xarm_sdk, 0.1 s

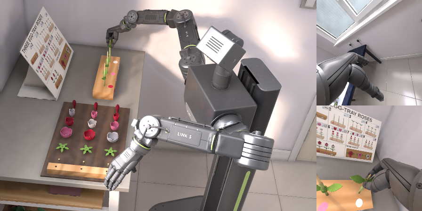R 292 -754 152, 26 23 -94, 67 -74 0, 3, tips 13 28 104, 13 48 106, 5 38 52, -8 36 47, -18 35 43. L 484 272 353, 0 0 -100, -94 -34 0, 81, tips 13 10 103, 18 -89 104, 3 -90 105, -11 -90 102, -24 -88 86. Base. Camera 726 1116 1402, -28 -71 -65, -95 29 10
right.set_servo_cartesian([291.8, -753.9, 152.3, 180.0, -20.2, 42.4])
right.set_gripper_position(33)
right.move_thumb(12.6, 27.6, 104.4)
right.move_index(13.3, 48.4, 105.7)
right.move_middle(5.4, 38.3, 52.3)
right.move_ring(-8.2, 35.7, 47.1)
right.move_little(-18.3, 34.6, 42.9)
left.set_servo_cartesian([483.7, 271.6, 352.9, 179.9, 0.1, -70.3])
left.set_gripper_position(850)
left.move_thumb(12.7, 10.4, 103.3)
left.move_index(17.7, -89.0, 104.2)
left.move_middle(3.3, -89.5, 105.2)
left.move_ring(-10.5, -90.1, 102.1)
left.move_little(-23.7, -87.9, 85.7)
base.move(0.0, 0.0, 0.0)

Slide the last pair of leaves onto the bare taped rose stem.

right.set_servo_cartesian([292.1, -754.5, 147.9, 180.0, -20.2, 42.4])
right.set_gripper_position(0)
right.move_thumb(13.5, 36.3, 101.9)
right.move_index(14.6, 39.2, 102.7)
right.move_middle(5.4, 38.2, 52.1)
right.move_ring(-8.2, 35.8, 46.9)
right.move_little(-17.8, 33.9, 43.5)
left.set_servo_cartesian([483.6, 271.4, 352.9, 179.9, 0.0, -70.3])
base.move(0.0, -0.1, 0.0)
